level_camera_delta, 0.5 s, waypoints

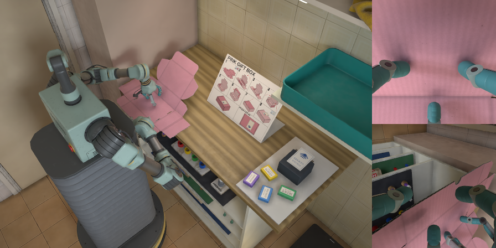R -324 1365 1188, -29 68 67, -1 -70 71, 59, tips 0 -38 146, 33 19 146, -33 19 146. L -254 1369 1390, 16 98 13, -93 10 36, 65, tips 0 41 147, 35 -20 147, -35 -20 147. Base. Camera 2191, -4 76 65, 100 5 0

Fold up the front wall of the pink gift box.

R516482533502502497501t500500500i500500500m500500500 L500510501501499499497t500496500i498500501m499500500 B500500500
